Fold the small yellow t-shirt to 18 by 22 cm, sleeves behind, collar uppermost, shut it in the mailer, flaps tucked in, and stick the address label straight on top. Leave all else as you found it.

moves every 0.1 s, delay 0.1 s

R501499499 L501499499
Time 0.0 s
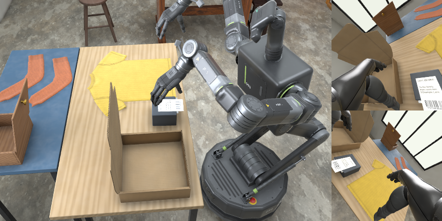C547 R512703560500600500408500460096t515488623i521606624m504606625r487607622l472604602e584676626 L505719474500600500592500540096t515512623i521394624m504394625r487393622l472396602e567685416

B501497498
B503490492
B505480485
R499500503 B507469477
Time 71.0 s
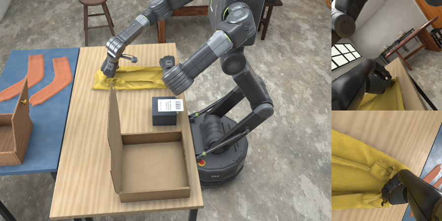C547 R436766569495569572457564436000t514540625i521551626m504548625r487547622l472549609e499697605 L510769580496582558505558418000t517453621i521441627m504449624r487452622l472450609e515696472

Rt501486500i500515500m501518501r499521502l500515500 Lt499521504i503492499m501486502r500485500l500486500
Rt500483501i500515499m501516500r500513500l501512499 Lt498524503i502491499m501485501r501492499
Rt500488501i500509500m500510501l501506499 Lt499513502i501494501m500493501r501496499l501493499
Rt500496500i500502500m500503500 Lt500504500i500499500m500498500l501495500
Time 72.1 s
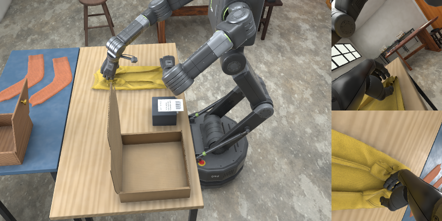C547 R436766569495569572457564436026t515526624i521567625m504567625r487568622l472569609e499697605 L510768580496582558505558418026t515474624i521433625m504432625r488432622l473430610e515696472

R502492497498500500500 L501494498
R503490496497500500500 L501491496
R503488495496500500500e495494508 L501489494
R503487497496500500500e493492510 L502488492
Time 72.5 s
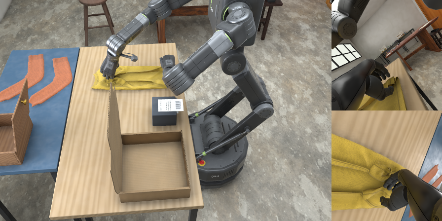C547 R437763567495572569457561433026t515526624i521567625m504567625r487568622l472569609e497696607 L510766578496582557505558418026t515474624i521433625m504432625r488432622l473430610e516694469

R502486499494502500500e493491515 L501488492499497498500
R501487501492504501500e494494521 L499487491495492496500
R500487503490506502500e494497524 L499486492492490495500
R501487504490506503500 L499486491492490494500
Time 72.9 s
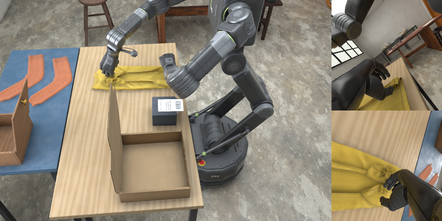C547 R437758566497579562453553430026t515526624i521567625m504567625r487568622l472569609e495693615 L510761574495585552514552416026t515474624i521433625m504432625r488432622l473430610e524696461

R501487504491506503500 L497487489492490494500
R501488505490506503500 L492487485491489495500
R500487506489506502500 L488485483490488495500
R500487509489507502500 L485484481490487494500
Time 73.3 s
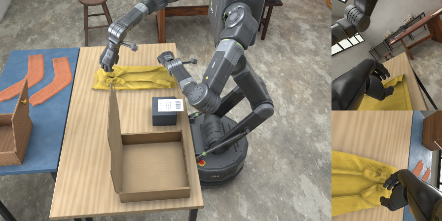C547 R438754567498587550445541427026t515526624i521567625m504567625r487568622l472569609e494694626 L507756568495591540531540414026t515474624i521433625m504432625r488432622l473430610e541708455

R499486510489507503500 L484484481490487494500
R500486510489507503500 L483483480490487494500
R500486511490506503500 L483483480491488494500
R501489510492505502500 L487486483493491496500
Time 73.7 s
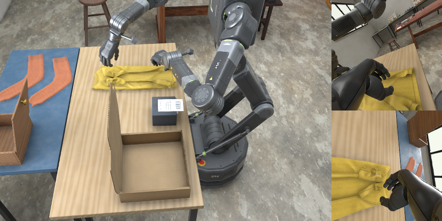C547 R437749570498593536437527428026t515526624i521567625m504567625r487568622l472569609e495695637 L500749559498596526550524417026t515474624i521433625m504432625r488432622l473430610e542705453

R501491508494504502500 L490489487494493497500
L495494493
hold
R501499501
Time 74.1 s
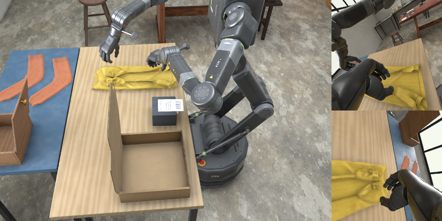C547 R437747572498595531434522429026t515526624i521567625m504567625r487568622l472569609e496695641 L497747555499598521555518419026t515474624i521433625m504432625r488432622l473430610e541703453

hold
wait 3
L501499502
hold
hold
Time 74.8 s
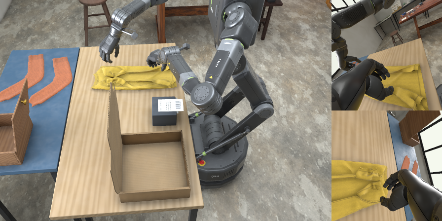C547 R437747572498595531434522429026t515526624i521567625m504567625r487568622l472569609e496695641 L497747555499598521555518419026t515474624i521433625m504432625r488432622l473430610e541703453

hold
R500499502498501500500t500496500i500505500m500504500r500505500l500505500 L496499498500499500500t500504500i500495500m500496500r500495500l500496500
R499499505497502500500 L491499496499498499500
R498499508497504500500m500504500 L484499493499498499500
R497499509496505500500i500501500 L479499492498497499500
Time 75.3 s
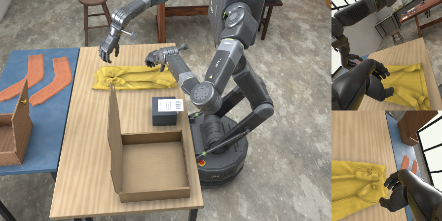C547 R437747574499596529432520430034t515523624i521572625m504571625r487573622l472574609e496696642 L494747553499598521557517420034t515477624i521429625m504429625r488428622l473426610e540702453

R496500511494506499500 L473499490498496498500t500501500
R496500512493507499500 L469500490498495498500
R495500513493508500500 L464500489497494498500
R494499514492508500500 L462500490497494498500
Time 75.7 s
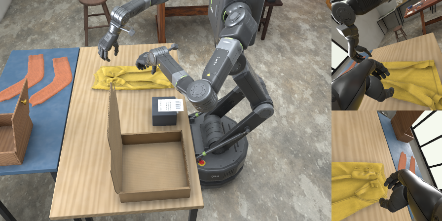C547 R435747578502598520425515435035t515522624i521572625m504572625r487573622l472574609e498698647 L481747549501598517563513423035t515478624i521428625m504428625r488427622l473426610e535701455

R494501513492509499500 L460499491497494498500
R493501512492509499500 L460500492497493498500
R494502510492509500500 L461500493497493498500
R493501510492509500500 L463501494497494498500
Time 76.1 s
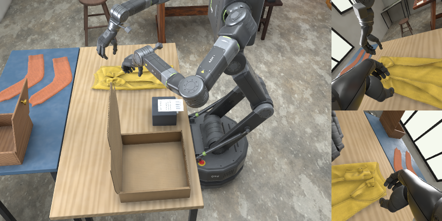C547 R432748582505600508418508444035t515522624i521572625m504572625r487573622l472574609e500700652 L464748545503599514570507429035t515478624i521428625m504428625r488427622l473426610e528700460

R493502508492509499500 L463501495497494498500
R493502507491509499500 L463502496496493498500e478495519
R494503506492509500500 L463501497496493498500
R493503505492509500500 L464502498497493498500
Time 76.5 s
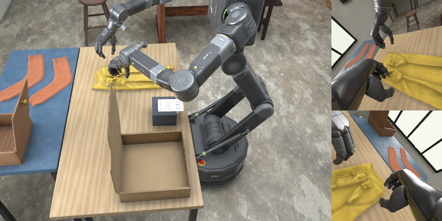C547 R428749584506600496411503455035t515522624i521572625m504572625r487573622l472574609e503703654 L448749543506599509576501435035t515478624i521428625m504428625r488427622l473426610e519699468

R493504503493510500500 L465504499498493499500
R493505502494510500500 L465508501499492500500
R493509499496510500500 L465513504500492501500
R493515498499510500500 L466516507500492501500
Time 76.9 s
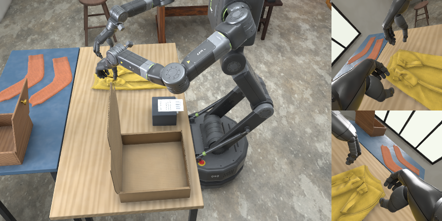C547 R425752585505599486405500467035t515522624i521572625m504572625r487573622l472574609e504706653 L433753543507599509583499444035t515478624i521428625m504428625r488427622l473426610e512699479

R493518497500510500500 L469518509500493501500
R493519497500509500500 L472518510500493501500
R494518498500508500500 L478517509500494501500
R496515497500506501500 L482514508499495501500
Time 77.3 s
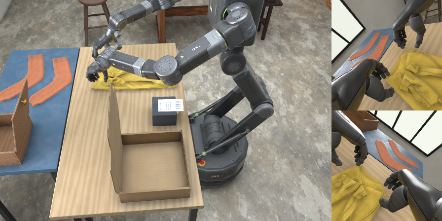C547 R422760584503599485402500480035t515522624i521572625m504572625r487573622l472574609e504709648 L421761547506599509588499452035t515478624i521428625m504428625r488427622l473426610e507701493

R497511498500505501500 L486510506499496501500
R498508498 L490507504500497501500
R499504499501502500500 L496504502
hold
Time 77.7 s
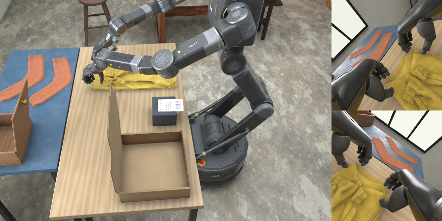C547 R420764583502599486401500485035t515522624i521572625m504572625r487573622l472574609e504710645 L416764549506599509590499456035t515478624i521428625m504428625r488427622l473426610e505701501

L501499500
hold
hold
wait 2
L502498499
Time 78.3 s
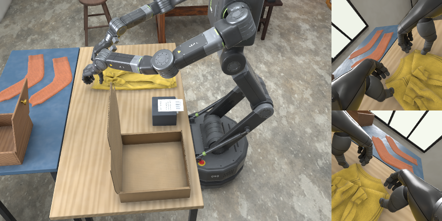C547 R420764583502599486401500485035t515522624i521572625m504572625r487573622l472574609e504710644 L416764549505599509590499456035t515478624i521428625m504428625r488427622l473426610e505701501

hold
hold
hold
L501499500
R501502500 L501502500
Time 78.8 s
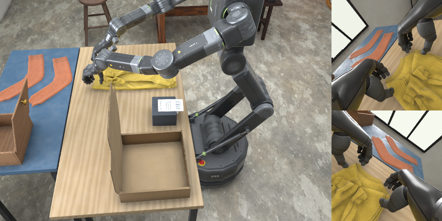C547 R420764583502599486401500485035t515522624i521572625m504572625r487573622l472574609e504710644 L416764549505599509590499456035t515478624i521428625m504428625r488427622l473426610e505701500

R501506500 L501505501
R501510499 L502509501
R501511499 L501510500500500501500
R501512500 L501512500
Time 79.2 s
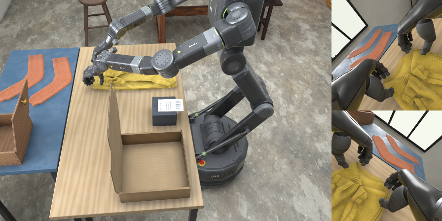C547 R420768583502599486401500485035t515522624i521572625m504572625r487573622l472574609e505711643 L416768549505599509590500456035t515478624i521428625m504428625r488427622l473426610e505702502

R501511501 L501512500
R501510500 L502510501
R501508500 L502508500
R501506499 L502506499
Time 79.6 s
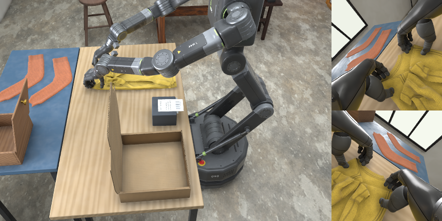C547 R420772583502599486401500485035t515522624i521572625m504572625r487573622l472574609e505713642 L416772549504599510590500456035t515478624i521428625m504428625r488427622l473426610e505704505

hold
R501504500
L501504500
hold
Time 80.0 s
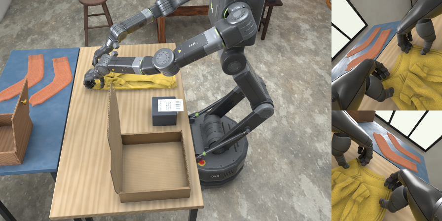C547 R420772583502599486401500485035t515522624i521572625m504572625r487573622l472574609e505713641 L417772549504599509590500456035t515478624i521428625m504428625r488427622l473426610e505704506

R502503501 L501503499m500499500
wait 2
R501502500m500500501
Rt501500501 L502502499
hold
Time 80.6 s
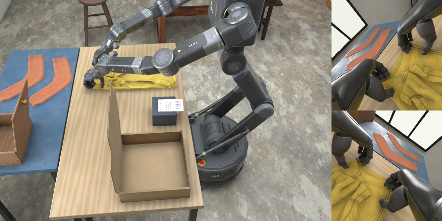C547 R420772583502599486401500485035t515522624i521572625m504571625r487573622l472574609e505713641 L416772549505599509590500456035t516478624i521428625m504428625r488427622l473426610e505703506

Rm500501501 Lt499501501
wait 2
Rm500502500
Rt500507500i500495500m500494500r500495500l500495500 Lt499494500i500505500m500504500r500506500l500504500
hold
